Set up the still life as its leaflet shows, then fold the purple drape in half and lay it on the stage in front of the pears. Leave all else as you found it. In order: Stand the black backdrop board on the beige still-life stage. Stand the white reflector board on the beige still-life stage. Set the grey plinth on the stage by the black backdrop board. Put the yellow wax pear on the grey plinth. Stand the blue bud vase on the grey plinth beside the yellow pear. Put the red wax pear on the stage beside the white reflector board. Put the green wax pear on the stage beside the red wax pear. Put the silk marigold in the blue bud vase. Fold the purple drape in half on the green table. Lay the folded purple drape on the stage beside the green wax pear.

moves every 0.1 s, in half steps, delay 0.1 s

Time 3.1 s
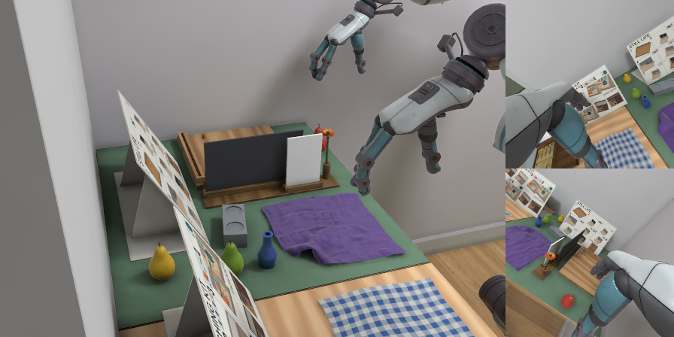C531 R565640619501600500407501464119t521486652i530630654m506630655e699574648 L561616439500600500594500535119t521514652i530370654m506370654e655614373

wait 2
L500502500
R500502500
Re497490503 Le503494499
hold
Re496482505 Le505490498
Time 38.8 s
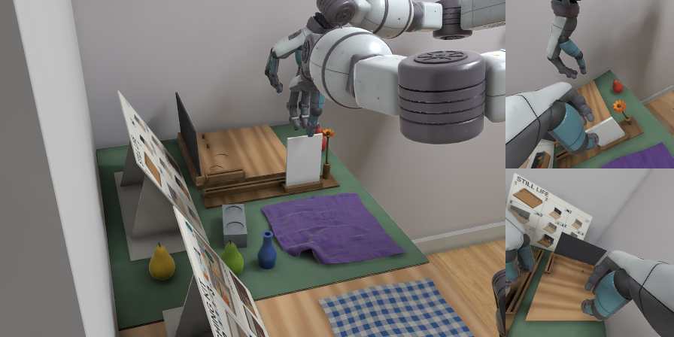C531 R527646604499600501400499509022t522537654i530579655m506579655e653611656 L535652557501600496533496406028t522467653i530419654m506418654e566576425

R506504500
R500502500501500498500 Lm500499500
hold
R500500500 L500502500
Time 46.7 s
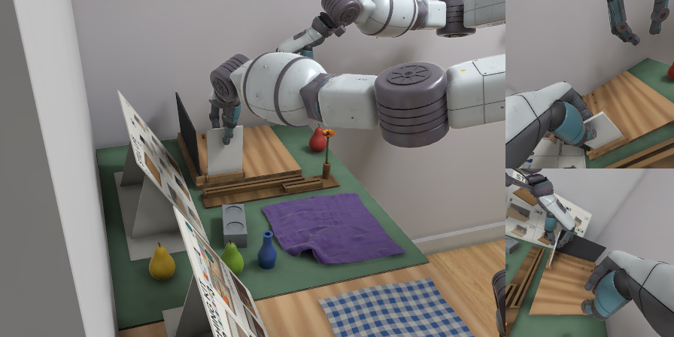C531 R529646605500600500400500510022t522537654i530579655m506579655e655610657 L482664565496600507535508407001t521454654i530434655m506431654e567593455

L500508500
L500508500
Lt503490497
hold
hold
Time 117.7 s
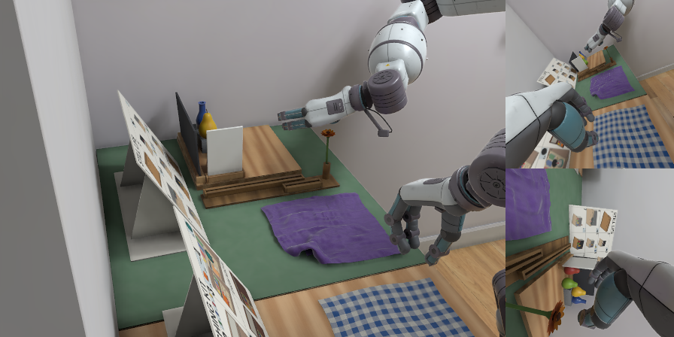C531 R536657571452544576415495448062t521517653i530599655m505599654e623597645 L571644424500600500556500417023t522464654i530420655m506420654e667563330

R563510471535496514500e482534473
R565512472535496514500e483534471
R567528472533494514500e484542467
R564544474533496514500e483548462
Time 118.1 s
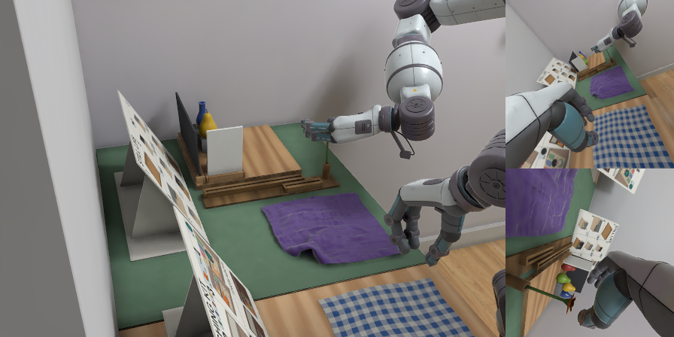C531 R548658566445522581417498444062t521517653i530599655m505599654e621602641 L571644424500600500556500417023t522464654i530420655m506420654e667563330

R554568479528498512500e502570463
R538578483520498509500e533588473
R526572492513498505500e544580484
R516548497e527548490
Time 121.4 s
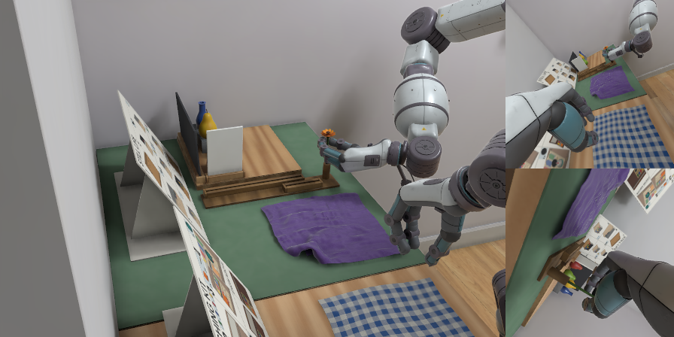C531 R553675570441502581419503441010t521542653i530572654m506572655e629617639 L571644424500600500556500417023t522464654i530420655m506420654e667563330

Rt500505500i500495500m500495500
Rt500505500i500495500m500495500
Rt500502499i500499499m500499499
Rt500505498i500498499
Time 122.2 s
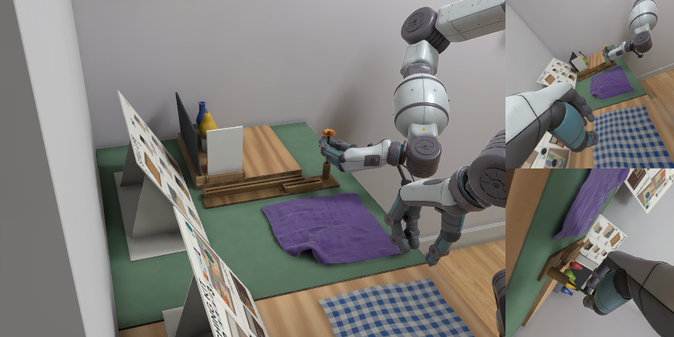C531 R553675570441502581419503441000t521547653i530568655m506568654e629617639 L571644424500600500556500417023t522464654i530420655m506420654e667563330

R498474499
R495456502
R489442507e499468516
R471436517e497458520
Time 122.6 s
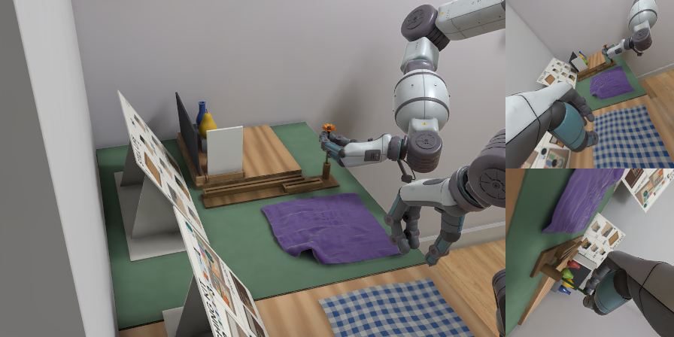C531 R553668571441502581419503441000t521546653i530567655m506567655e629612642 L571644424500600500556500417023t522464654i530420655m506420654e667563330

R450434529e498452525
R431444540e498454523
R419460550e500458519
R413474554499500502500e499462515
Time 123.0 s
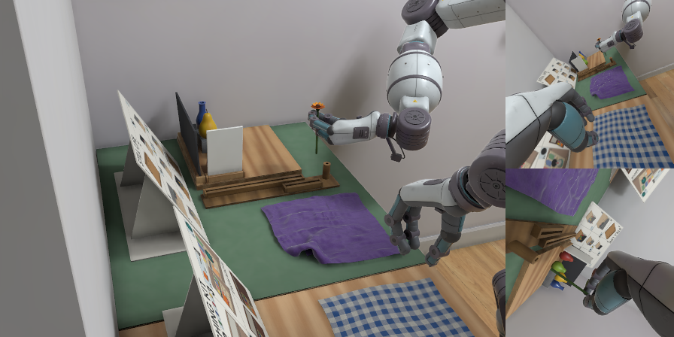C531 R540655578442502581419503442000t521547653i530566655m506567655e628602646 L571644424500600500556500417023t522464654i530420655m506420654e667563330

R411480556e496468511
R409480553e495472509
R411484554e494474506
R411480554e490474503
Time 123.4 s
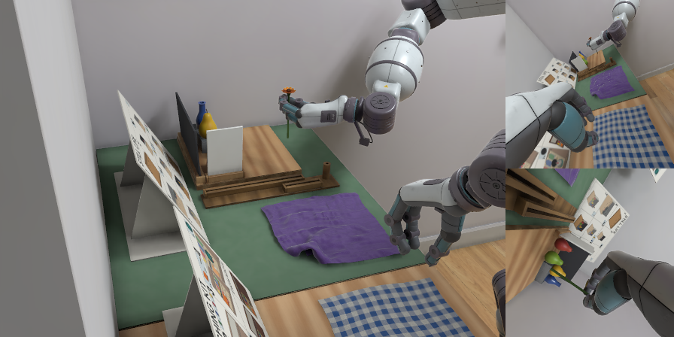C531 R521651589442501581419503442000t521547653i530566655m506567655e627596648 L571644425500600500556500417023t522464654i530420655m506420654e667563330

R411484554e490478499
R411482554499498502500e487482495
R411482554e483482494
R411486554e480486491
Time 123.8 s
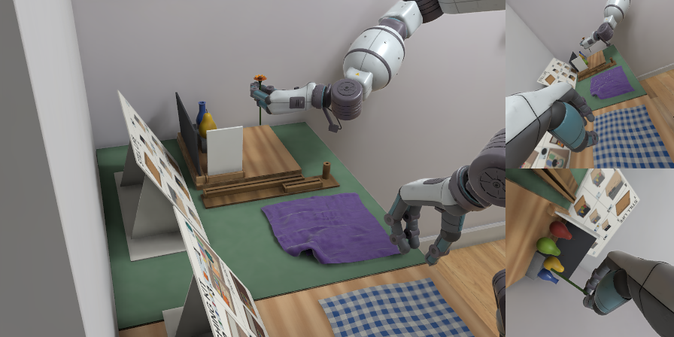C531 R504647600442501581419502442000t521547653i530566655m506567655e625593647 L571643424500600500556500417023t522464654i530420655m506420654e667563330

R409482553e477486488
R411482554t501506499e476488483
R411484554e473492480
R414484553499498502500e470492477
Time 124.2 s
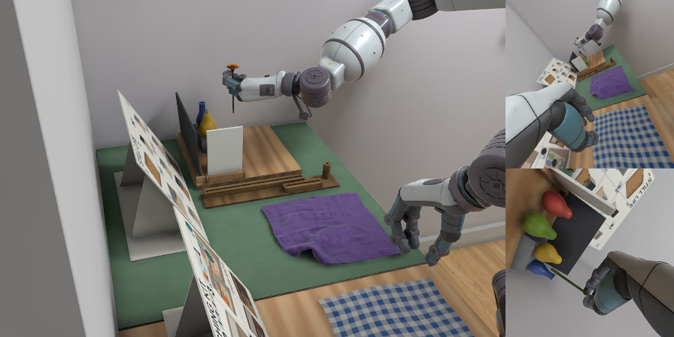C531 R482643613442501581419502442000t521547653i530566655m506567655e618589643 L571643424500600500556500417023t522464654i530420655m506420654e667563330

R420488548e470496477
R431486540e472496477
R449492531e479496482
R471496517
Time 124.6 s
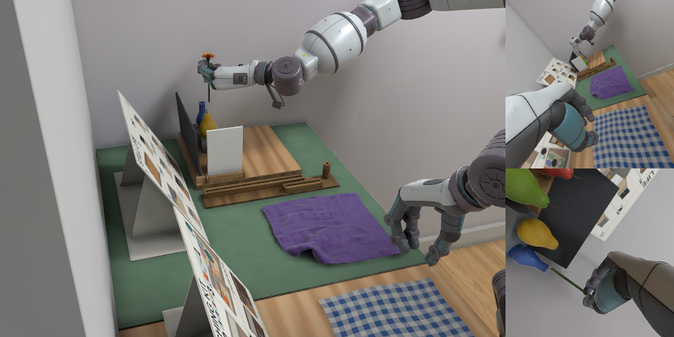C531 R467640622442500581419501442000t521547654i530566655m506566655e613589639 L571644425500600500556500417023t522464654i530420655m506420654e667563330

R489498507
hold
hold
hold
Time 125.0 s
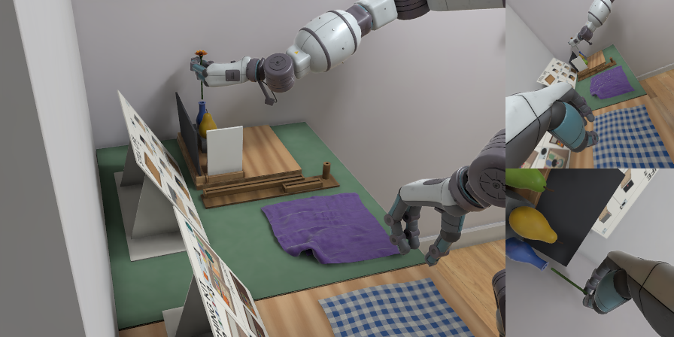C531 R463639625441500581419501441000t521547654i530566655m506566655e612588638 L571644425500600500556500417023t522464654i530420655m506420654e667563330

R498504499502500501500
R499508497504500499500
R497512497507500498500
R497510497509500499500
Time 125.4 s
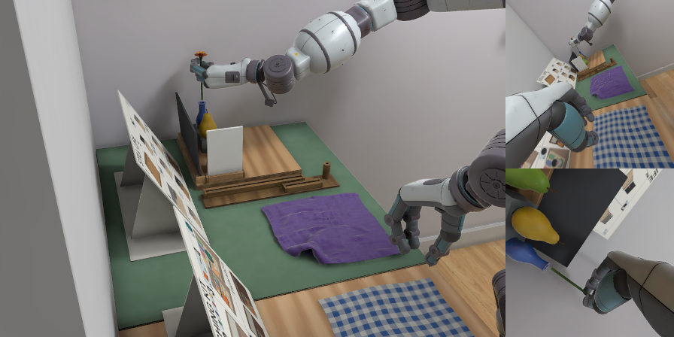C531 R463640624441499581419502441000t521547654i530566655m506566655e611589637 L571644424500600500556500417023t522464654i530420655m506420654e667563330

R499510497
R500512500503500499500
R499512502
R500510500
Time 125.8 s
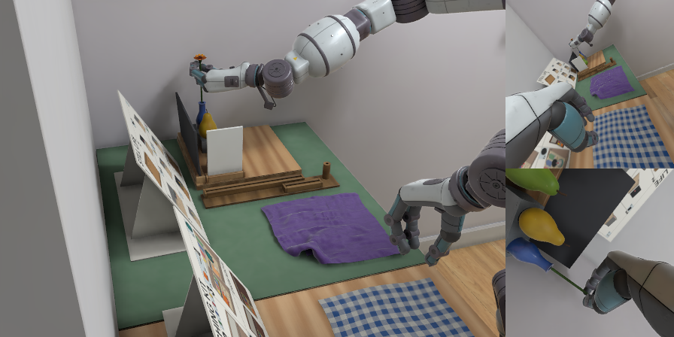C531 R463643624441496581419505441000t521547654i530566655m506566655e610591636 L571644424500600500556500417023t522464654i530420655m506420654e667563330

R500510500
R500510500
R500510500
R500508500
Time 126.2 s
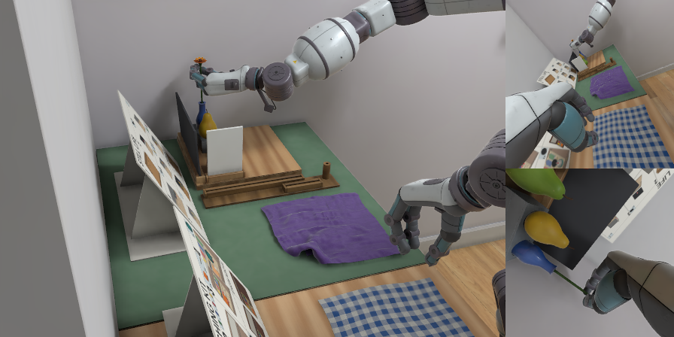C531 R463645624441496581419505441000t521547654i530566655m506566655e610592635 L571644424500600500556500417023t522464654i530420655m506420654e667563330

R500508500
hold
hold
hold
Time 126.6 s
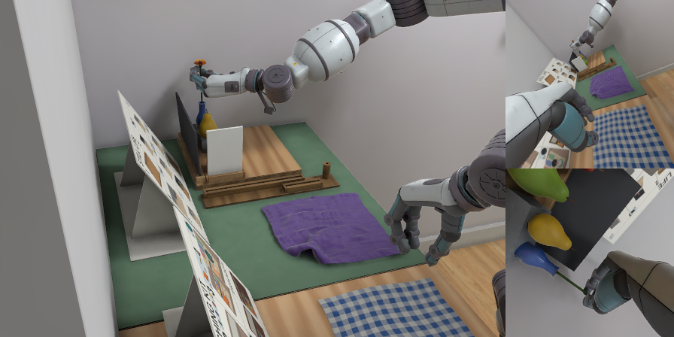C531 R463646624441496581419505441000t521547654i530566655m506566655e610592635 L571644425500600500556500417023t522464654i530420655m506420654e667563330

R501514498
R501530498
R500540500502500501500e493518485
R499538502e491516484
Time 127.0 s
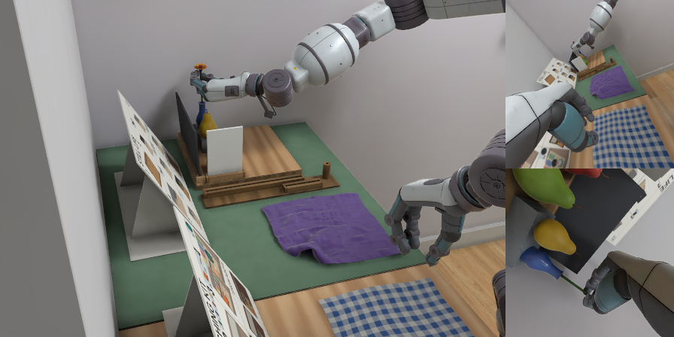C531 R463650624441496581419505441000t521547654i530566655m506566655e610594634 L571644424500600500556500417023t522464654i530420655m506420654e667563330

R500538500e493518485
R500540500
R500534500
R502528501
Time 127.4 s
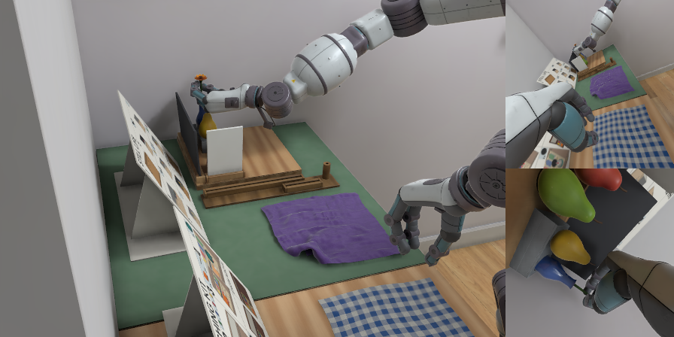C531 R463659624441495581419505441000t521547654i530566655m506566655e608599630 L571644424500600500556500417023t522464654i530420655m506420654e667563330

R500514500
R500504500
hold
R501502498
hold
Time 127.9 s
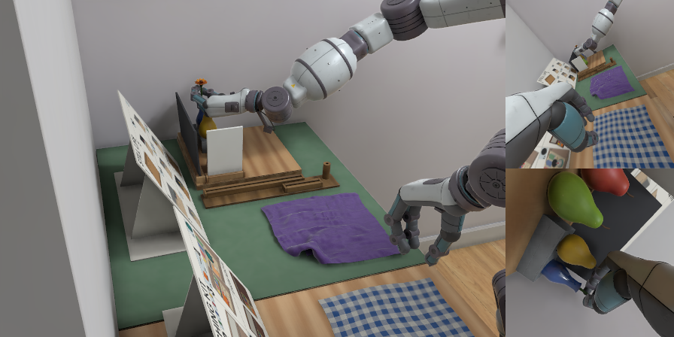C531 R463661624441495581419505441000t521547654i530566655m506566655e608601629 L571644424500600500556500417023t522464654i530420655m506420654e667563330

hold
Rt501503499i500498499m500499500
Rt500499500i500499500m500499500
Ri500501500m500501500
Ri500501500
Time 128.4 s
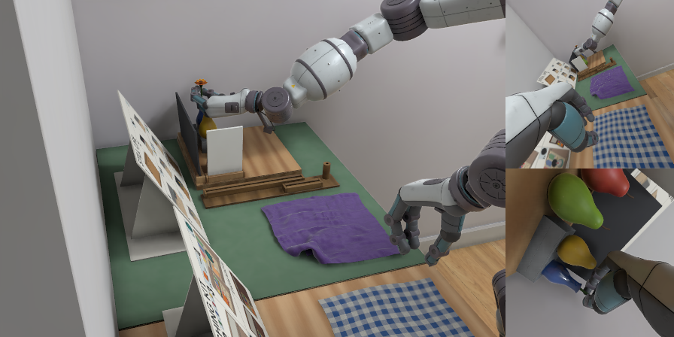C531 R463661624441495581419505441001t521545654i530567655m506566655e608601629 L571644424500600500556500417023t522464654i530420655m506420654e667563330

Rt500499500i500502500m500502500
Ri500502500m500502500
Rt500495500i500505500m500505500
Rt500493500i500508500m500509500
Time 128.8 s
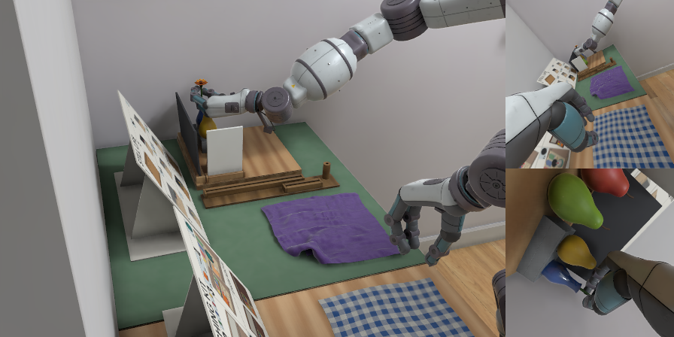C531 R463661624441495581419505441003t521545654i530568655m506568655e608601629 L571644424500600500556500417023t522464654i530420655m506420654e667563330

Rt500491500i500511500m500511500
hold
Rt500497500
hold
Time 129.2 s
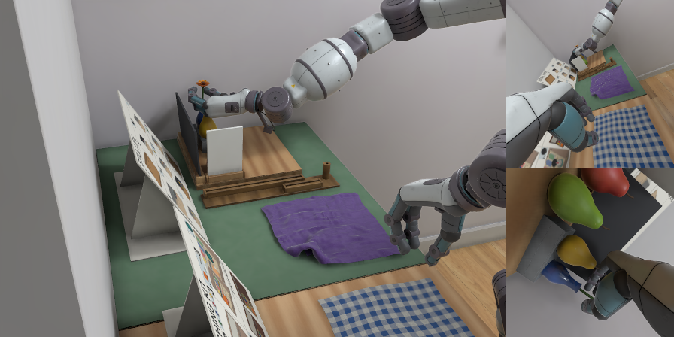C531 R463661624441495581419505441022t521536654i530579655m506579655e608601629 L571644424500600500556500417023t522464654i530420655m506420654e667563330

hold
hold
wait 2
R515500482t500499500i499502500m500502500 L497510516500492500500t500502499i500498499m500498500
R530500462498502499500t500495500i499505500m500505500 L491522533500484500500t500505499i500495499m500494500
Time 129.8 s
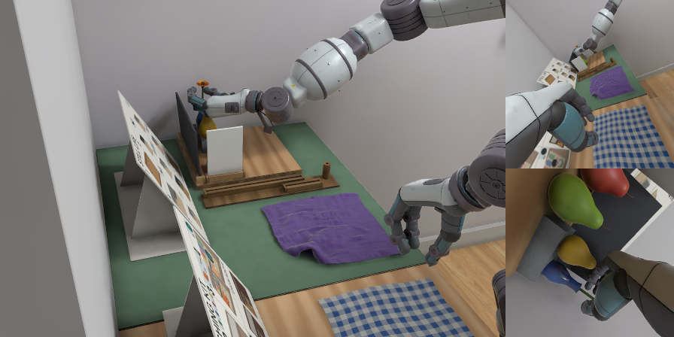C531 R464661622441495581419505441025t521535654i530581655m506581655e608601629 L571644426500600500558500419023t522464654i530420655m506420654e666563330

R549500445491502495500t500492500i500508500m500508500e516492520 L487536550499478502500t500509500i500491500m500491500
R564496438484502492500t500489500i500510500m500510500e521484531 L483544562499472502500t500511500i500489500m500489500
R573494436476504490500t500489500i500511500m500511500e527482537 L479544571501468503500t500512500i500489500m500489500
R576496440471504486500t500488500i500511500m500512500e530484536 L481548572501466503500t500512500i500489500m500489500
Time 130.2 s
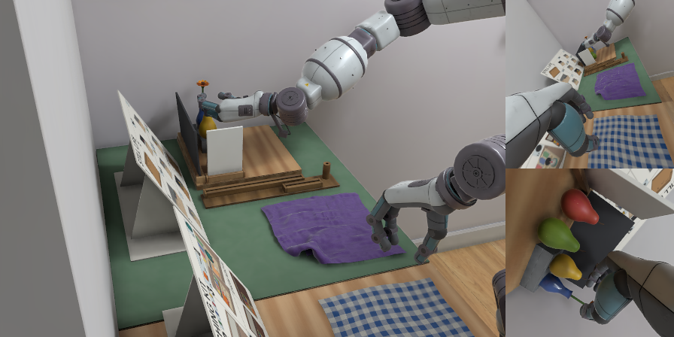C531 R477661609443508581418503442046t521525654i530591655m506591655e613598636 L567653438500600500573500432046t521475653i530409654m506408654e653568333

R575492443470504483500t500488500i500511500m500512500e529482533 L481546574501464504500i500492500m500492500
R573490447467506484500i500508500e527482531 L479546571501464504500
R575498448466506482500e526488528 L479548571501466503500i500498500
R573494447468504482500e525488526 L478546571499466502500
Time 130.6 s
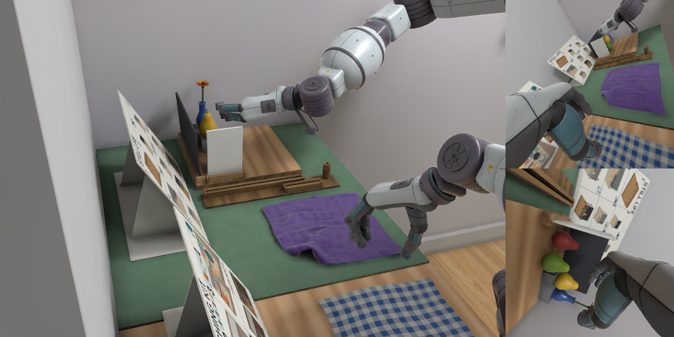C531 R494661597448534578417500444069t521513654i530602655m506603655e619595642 L563664453499600500588501453062t521483653i530401654m506400654e634578340

R573492447467504484500e524488523 L479546571499466504500
R573494449465506484500e521490520 L479548571499466504500
R571498448466506482500e519492517 L479548571499466502500
R568502445468506482500e516496514 L479548571501466503500
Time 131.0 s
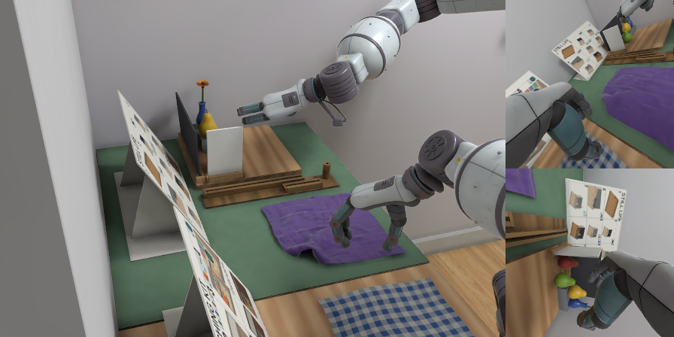C531 R508661587454555570415497447069t521513654i530603655m506603655e623593646 L559672467498600500597502474062t521484653i530401654m506400654e621589350

R558510442467506484500e510502508 L479548571499464504500
R551522439466504482500e506508502 L481550572499464502500
R540532440466504482500e501514496 L482546570499468502500
R534538438466504482500e497518490 L482542564499472504500
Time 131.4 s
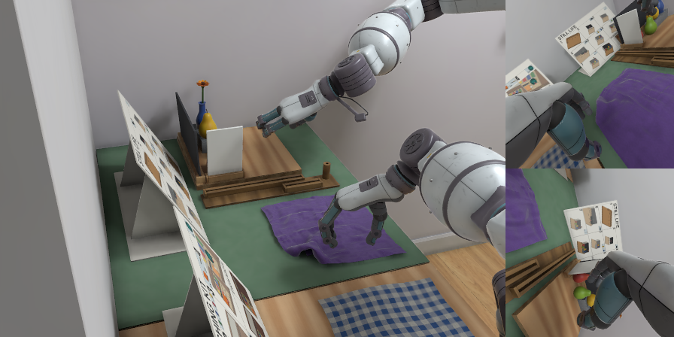C531 R522666571466578553413495451069t521513654i530603655m506603655e626594648 L554684484497600500600503503062t521484653i530401654m506400654e603608372

R531542437467504484500e496522488 L487534549499478502500
R527542435467504484500 L491522533499484502500
R529544436466504482500 L497512516
R530544438466504482500
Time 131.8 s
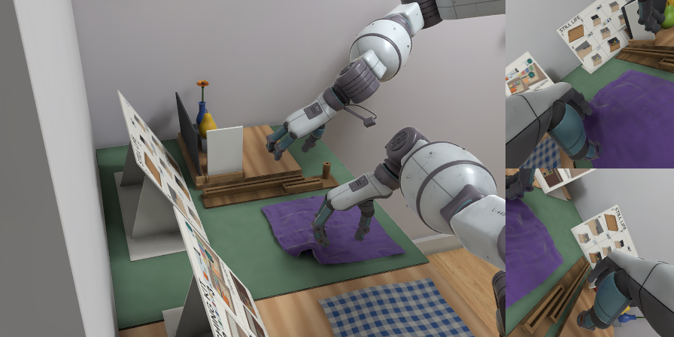C531 R529676556479592533411495455069t521513654i530603655m506603655e625600645 L552689492496600499599504515062t521484653i530401654m506400654e598616383

R528544438467504484500
R528546438467504484500e500528487
R527544440469504485500e502526488
R525540447471504486500e504528489
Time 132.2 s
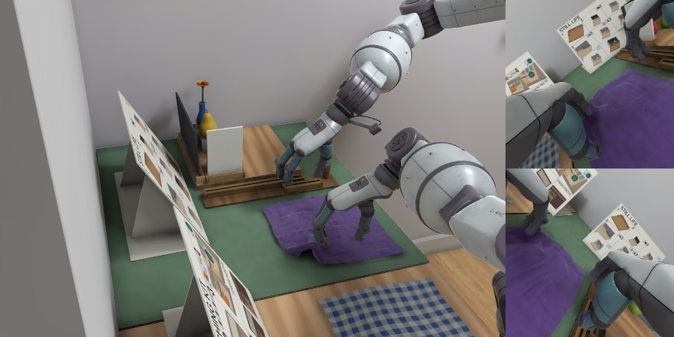C531 R536686542491599511409496459069t521513654i530603655m506603655e625606642 L552689492496600499599505515062t521484653i530401654m506400654e598616383

R519532458476502490500e505524491
R514524471484502492500
R507508486 L498498499
R504504495498500499500
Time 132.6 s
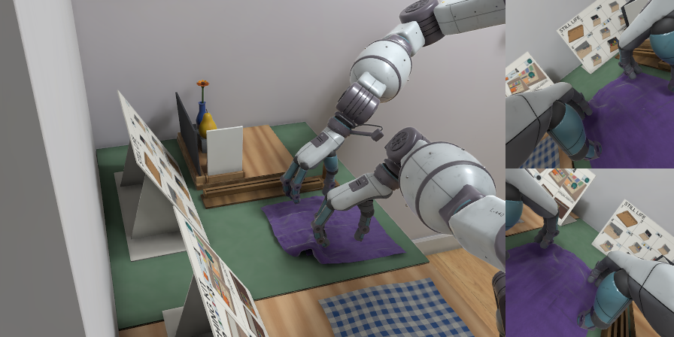C531 R540691534497600498408497461069t521513654i530603655m506603655e626610641 L552689492496600499599505515062t521484653i530401654m506400654e598616383

hold
R499500502
hold
hold
R500506500 L500506500
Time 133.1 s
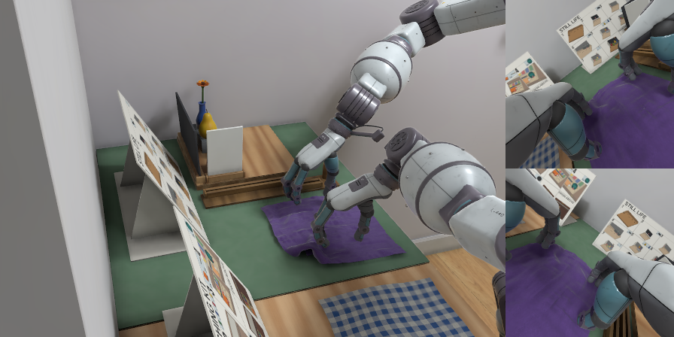C531 R540691534497600498408497461069t521513654i530603655m506603655e626610641 L551689492496600499599505515062t521484653i530401654m506400654e598616383

R501518503 L500518500
R501526503 L502526501
R501526503 L502528501
R502524501 L503528499
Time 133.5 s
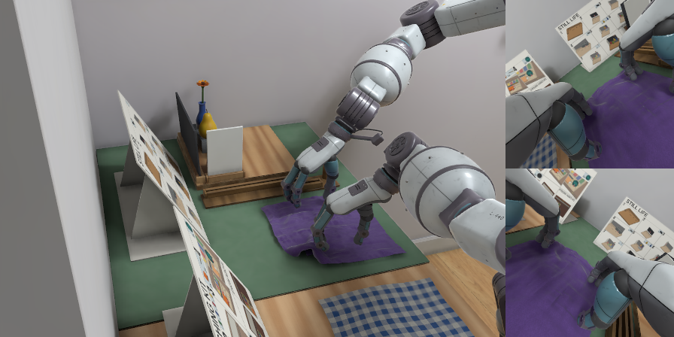C531 R540695535497600498408497461069t521513654i530603655m506603655e627612640 L552693492496600499599505515062t521484653i530401654m506400654e599618384

R502526501 L503528499
R502520501 L501520498
R501514503 L501514498
R501512503t501500500 L501512498
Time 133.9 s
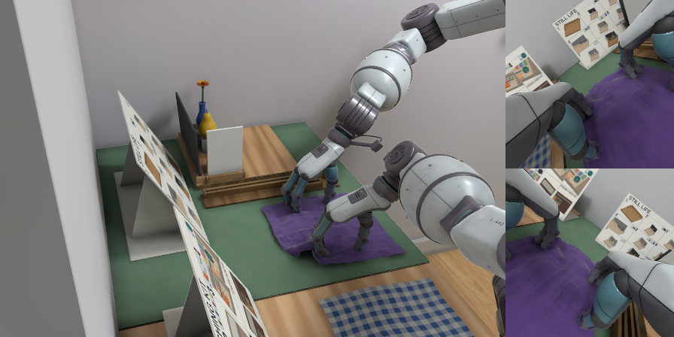C531 R540698535497600498408497461069t521513654i530603655m506603655e627614639 L552697491496600499599504515062t521483653i530401654m506400654e600620384

R499508502t501499500 L500508500
Rt501499499 L498506499t500502500
R500506500t501498499
R502504501 L498504499499500502500
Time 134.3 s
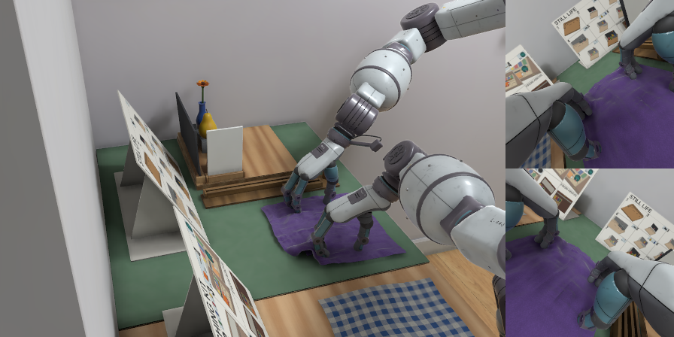C531 R540698535498600499408498461069t521513653i530603655m506603655e627614639 L552697491497600499599503515062t521483653i530401654m506400654e600620384

R500502500 Lt501502501
hold
hold
hold
Rt500502501i500499500m500498500 Lt500499500i500502500m500502500
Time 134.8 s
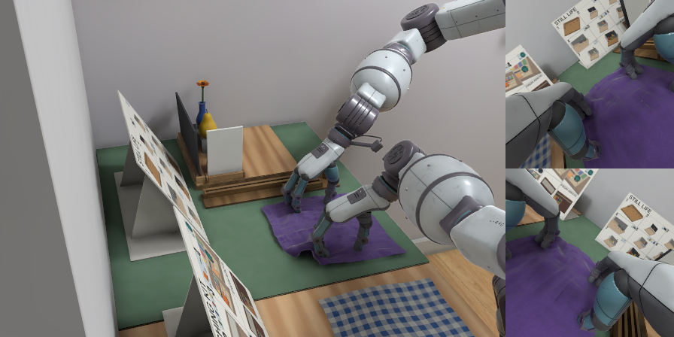C531 R540698535497600498408497461069t521513652i530603655m506603655e627614639 L552697491497600499599504515063t521484654i530401654m506400654e600620384

Rt500506501i500496500m500495500 Lt500495500i500505500m500505500
Rm500495500
Ri500495500m500495500 Li500505500m500505500
Ri500495500m500494500 Lt500495500i500505500m500505500
Ri500495500m500494500 Li500505500m500505500
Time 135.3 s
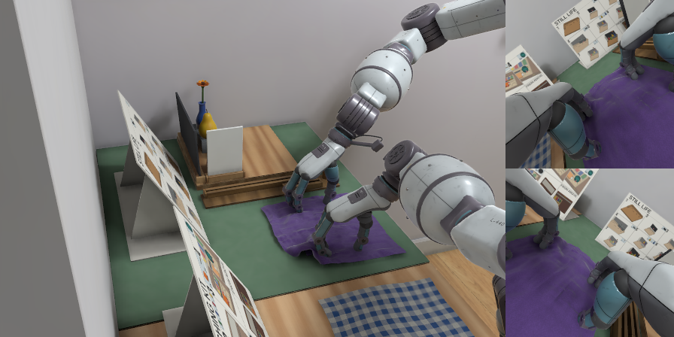C531 R541698535497600498408497461062t521515653i530598655m506597655e627614640 L552697492497600499599504515055t521482654i530406654m506406654e600620384

Rt500505500i500494500m500494500 Li500505500m500505500
Ri500494500m500494500 L499506497t501494500i500505500m500505500
Ri500494500m500494500 Li500505500m500505500
Ri500494500m500494500 Lt500493499i500505500m500505500
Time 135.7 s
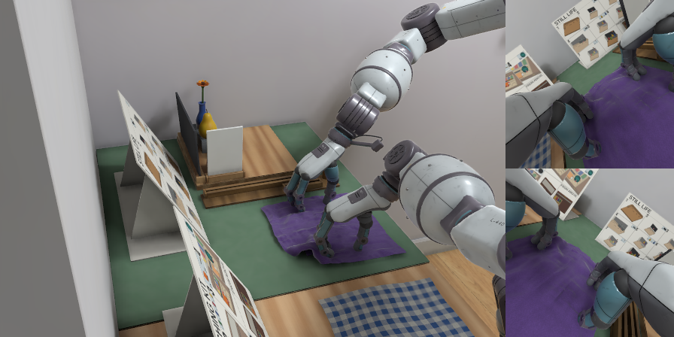C531 R540698535498600498408497461056t521515654i530592655m506591655e627614640 L552697492497600499599503515049t521481654i530412654m506412654e600620384

Rt500506500i500494500m500494500 Lt500498499i500505500m500505500
Ri500494500m500494500 Li500505500m500505500
Rt501507500i500494500m500494500 Li500505500m500505500
Rt501508500i500494500m500494500 Li500505500m500505500
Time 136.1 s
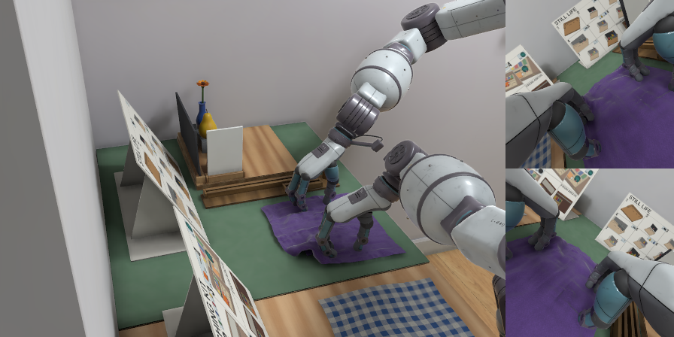C531 R541698535498600498408497461047t521516654i530584655m506582655e627614640 L552697491497600499599503515042t521481653i530419655m506419654e600620384

Ri500493500m500494500 Li500505500m500505500
Rt500509500i500493500m500494500 Li500505500m500505500
Rt500510499i500493499m500494499 Li500505500m500505500
Rt500510499i500493499m500494499 Li500505500m500505500
